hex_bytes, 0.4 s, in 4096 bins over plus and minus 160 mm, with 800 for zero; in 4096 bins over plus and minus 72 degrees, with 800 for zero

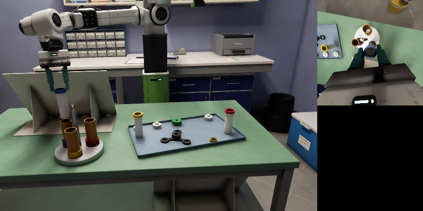R -346 222 766, 13 95 -30, -92 0 -40, 37. Base. Camera 470, -1 36 93, 100 2 0

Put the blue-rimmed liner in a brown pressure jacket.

7F681281E806801801B49800800800
